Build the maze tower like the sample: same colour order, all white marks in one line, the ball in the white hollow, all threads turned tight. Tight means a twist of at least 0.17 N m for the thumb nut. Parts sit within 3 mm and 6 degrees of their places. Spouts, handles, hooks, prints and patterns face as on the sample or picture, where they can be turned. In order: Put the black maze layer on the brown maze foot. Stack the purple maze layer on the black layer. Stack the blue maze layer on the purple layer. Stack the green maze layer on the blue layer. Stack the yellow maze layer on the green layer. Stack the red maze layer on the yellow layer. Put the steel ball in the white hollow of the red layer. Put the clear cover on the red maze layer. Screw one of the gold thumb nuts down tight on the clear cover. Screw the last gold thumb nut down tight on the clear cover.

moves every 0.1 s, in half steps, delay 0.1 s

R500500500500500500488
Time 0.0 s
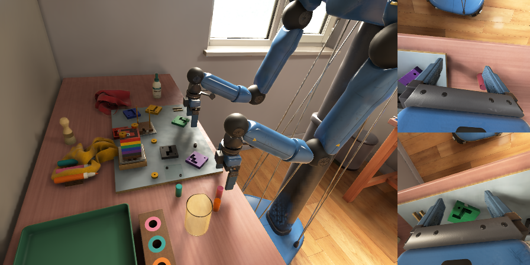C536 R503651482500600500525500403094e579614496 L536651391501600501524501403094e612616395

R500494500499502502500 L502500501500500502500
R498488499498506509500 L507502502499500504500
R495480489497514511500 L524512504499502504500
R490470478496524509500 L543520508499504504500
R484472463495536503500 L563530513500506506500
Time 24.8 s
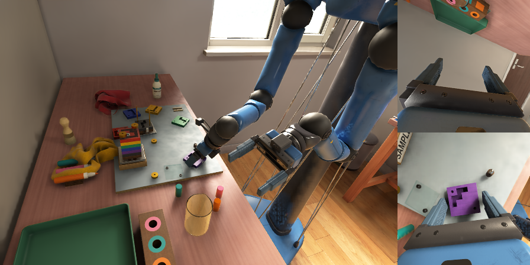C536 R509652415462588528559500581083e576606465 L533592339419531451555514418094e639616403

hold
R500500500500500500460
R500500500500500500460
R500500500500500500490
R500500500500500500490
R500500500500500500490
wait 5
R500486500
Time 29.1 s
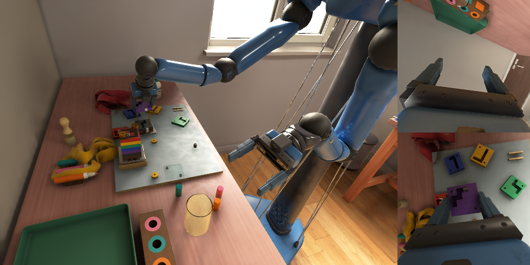C536 R449621459480588543591500542067e532577468 L533592339419531451555514418094e639616403

R500508500
R500506500
R502506500
R500504500
R500502500
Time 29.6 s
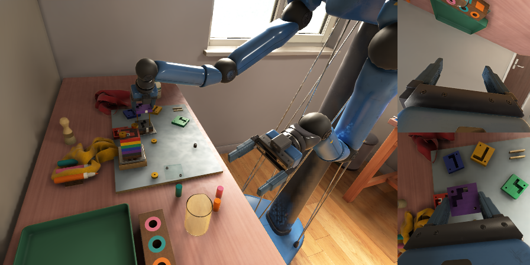C536 R449623459480588543591500542067e533578468 L533592339419531451555514418094e639616403

hold
hold
R502500501500502500500
R502502501
R500504502
R500506502
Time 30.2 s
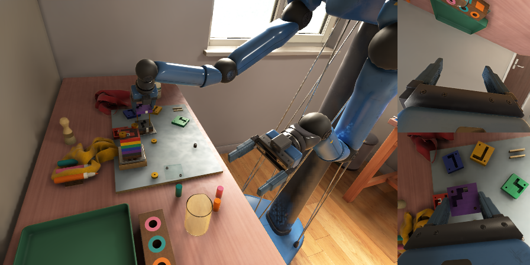C536 R449624459481588543591500541067e533578468 L533592339419531451555514418094e639616403

R500508500
R500508500
R500504500
hold
hold
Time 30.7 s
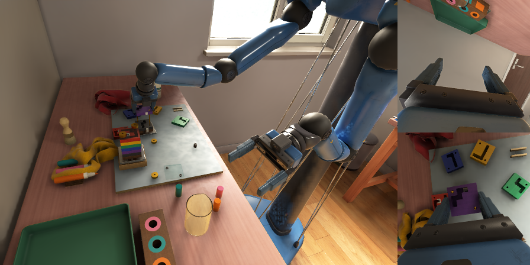C536 R449626459481588543591500541067e533578468 L533592339419531451555514418094e639616403

R502510500
R502522500
R500536500
R500548500
R500552500
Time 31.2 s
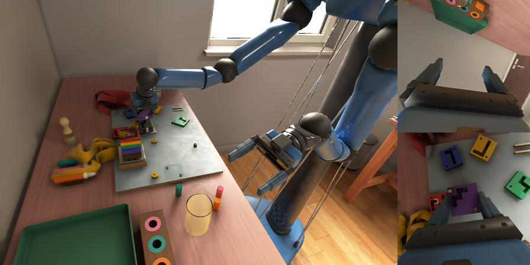C536 R449632459481588543591500541067e533578468 L533592339419531451555514418094e639616403

R500548500
R502536500
R502522500500500500513
R500510500
hold
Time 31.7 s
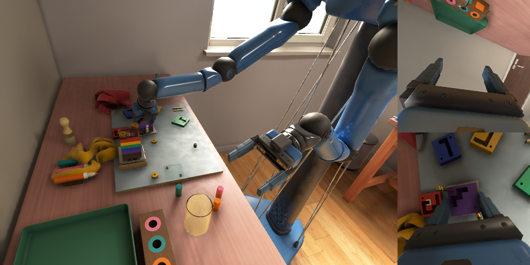C536 R449642459481588543591500541067e532576468 L533592339419531451555514418094e639616403

hold
R500500502
hold
hold
hold
R502486500
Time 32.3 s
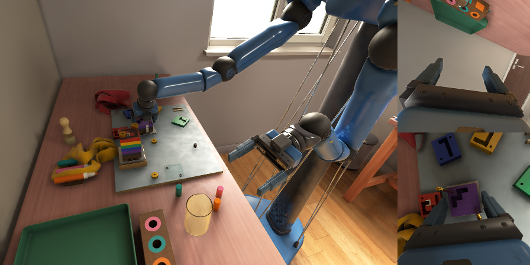C536 R449642460481588543591500541080e532576468 L533592339419531451555514418094e639616403

R500470500
R500446500
R500428500
R500424500498504499500
R501434504493512496503
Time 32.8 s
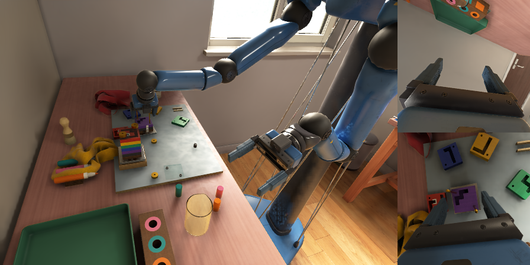C536 R449631459481588543591500541080e533578468 L533592339419531451555514418094e639616403

R495458514486522495500
R489486521482528492500
R485508529475536492500
R484520533470542495500
R482524534468544498500
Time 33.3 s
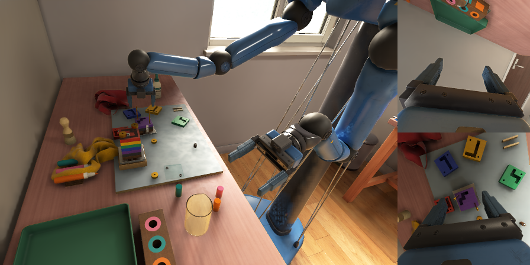C536 R447623464494595532598500519083e526570473 L533592339419531451555514418094e639616403

R481522532469544500500
R479520530468544502500
R477524531468544504500
R475522531469544508500
R473522532470544512500
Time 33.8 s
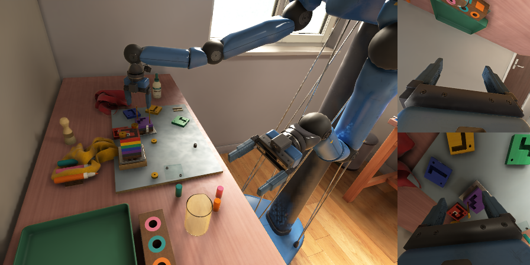C536 R442630473501600502597500476083e519565486 L533592339419531451555514418094e639616403

R473522532470544514500
R473520534471544516500
R471520534474544519500
R470522536476544520500
R470528538478540520500
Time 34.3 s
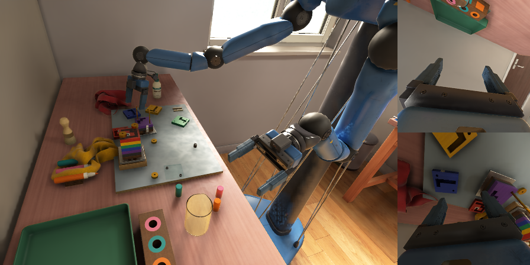C536 R434636482482596478578500438083e524575498 L533592339419531451555514418094e639616403

R472534536482536519500
R478532528489524513500
R488524517496512507500
R494510508
hold
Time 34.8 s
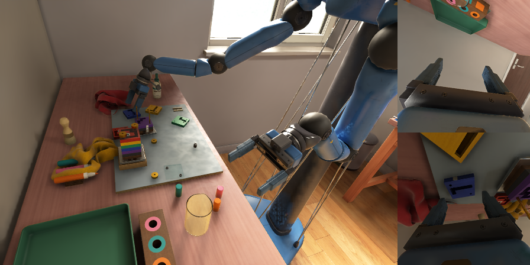C536 R427643490462588473558500418083e529582503 L533592339419531451555514418094e639616403

R500498500500500500500
hold
R502502500
R502508500
R500516500
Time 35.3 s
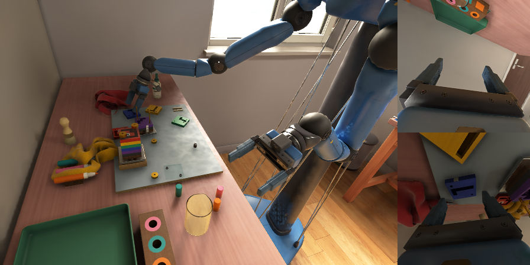C536 R427644491462588473557500418083e529582503 L533592339419531451555514418094e639616403

R500524498
R500528500
R500524500
R500518500
R502510500
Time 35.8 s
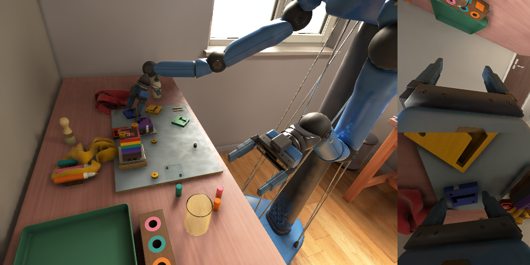C536 R427650491462588473558500418083e527580503 L533592339419531451555514418094e639616403

hold
hold
R500498500500500500460
R500498500500500500460
R500498500500502500460
hold
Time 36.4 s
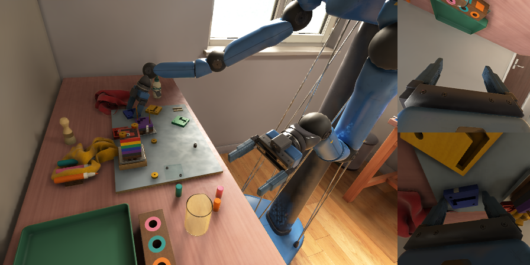C536 R427652490462588473557500418083e527580503 L533592339419531451555514418094e639616403

hold
R500500500500498500460
R500500500500498500490
R500500500500500500490
R500500500500500500490
hold
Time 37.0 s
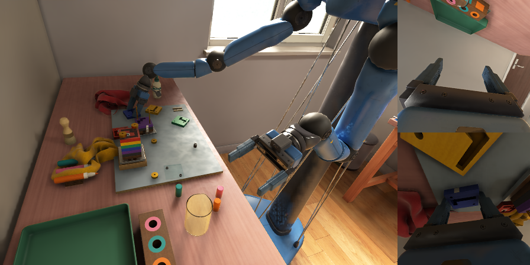C536 R427652490462588473557500418067e527580503 L533592339419531451555514418094e639616403

hold
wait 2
R500486502500504500500
R500468500500512500500
R501444498500528500500
R505426495500544500500
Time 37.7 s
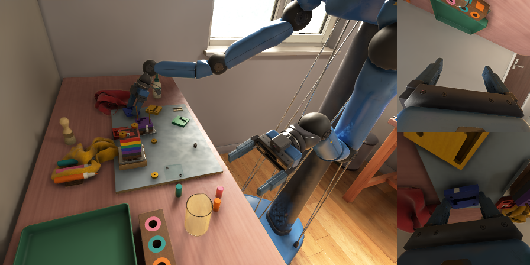C536 R427647491460588476551500414067e529582503 L533592339419531451555514418094e639616403

R512420489500554500500 L502500500
R515424480500558500500
R520434472500558500500
R523444467502558500500
R528452464502560500500
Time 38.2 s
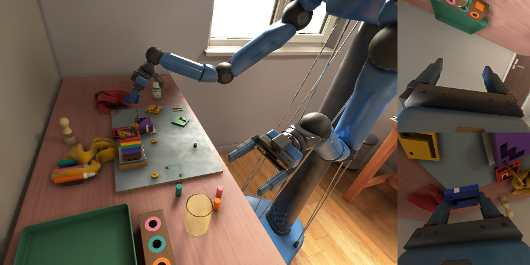C536 R431627485453588499501500400067e537590495 L533592339419531451555514418094e639616403

R530458462500560500500
R531468459500560500500
R533472459500560500500
R537476458500558500500
R534480456500558500500
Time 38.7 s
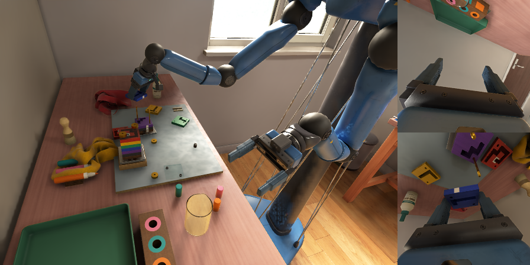C536 R440617474460588525446500416067e537589482 L533592339419531451555514418094e639616403

R532484455500556500500
R528490456500554500500
R521506462500546500500
R514520467498534500500
R512526474498522500500
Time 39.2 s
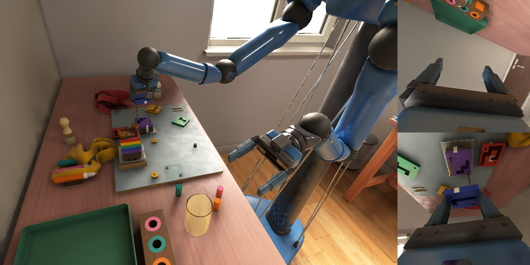C536 R447615462477588542413500451067e533580471 L533592339419531451555514418094e639616403

R510524483498514500500
R506514490
R503504497
hold
hold
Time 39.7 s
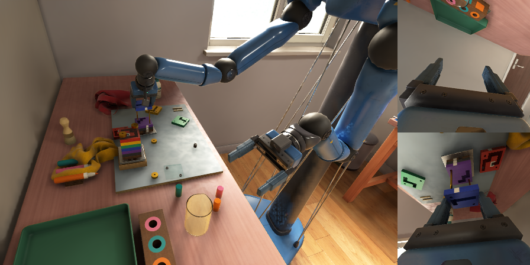C536 R449620459480588543409499459067e533577468 L533592339419531451555514418094e639616403

hold
R500500502501500498500
R500504502
R498506500
R500508500500498500500
R500508500
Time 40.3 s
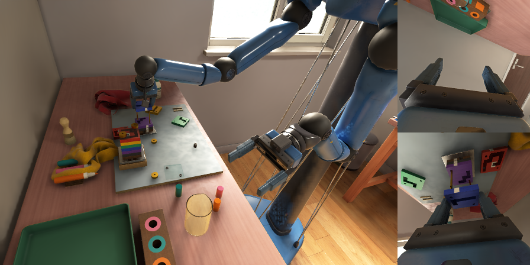C536 R449621459481588543409501459067e532577468 L533592339419531451555514418094e639616403

R500508502
R500506500
R500508500
R500506500
R502504500
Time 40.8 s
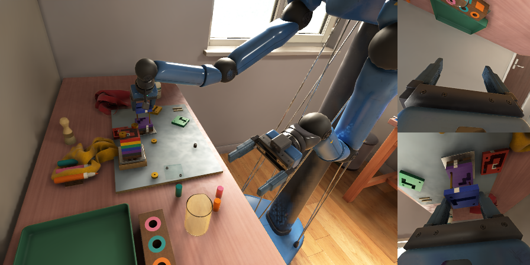C536 R449623459481588543409501458067e532577468 L533592339419531451555514418094e639616403

hold
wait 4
R500500500
R500502500498500500500
R500506500
R500508502
